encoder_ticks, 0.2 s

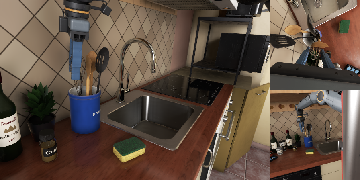R joints -52 52 43 -6 76 -34, 582 627 387, 18 6 -98, -98 6 -18, 51. Torso joints 609. Camera 7 725 527, 82 -46 -32, -47 -88 6
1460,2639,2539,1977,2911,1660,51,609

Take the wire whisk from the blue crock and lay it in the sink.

1436,2656,2477,1923,2968,1685,41,609
